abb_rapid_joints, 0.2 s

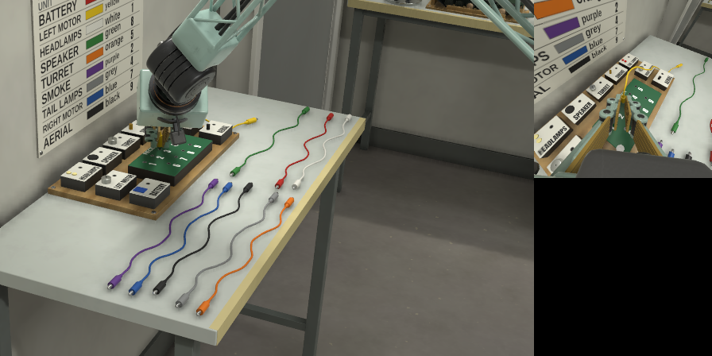R joints 5 50 94 -85 35 129, 998 -288 854, 39 -62 -69, -87 -50 -4, 10. Torso joints 25. Camera 310 1178 1577, 27 -86 -44, -94 -34 8
MoveAbsJ [5.4,49.8,93.7,-84.9,35.3,128.6], vmax, fine, tool0;
g_MoveTo 10.0;
Set_torso [24.8];

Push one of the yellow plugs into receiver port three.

MoveAbsJ [5.5,50.5,93.4,-84.8,35.1,128.7], vmax, fine, tool0;
g_MoveTo 0.3;
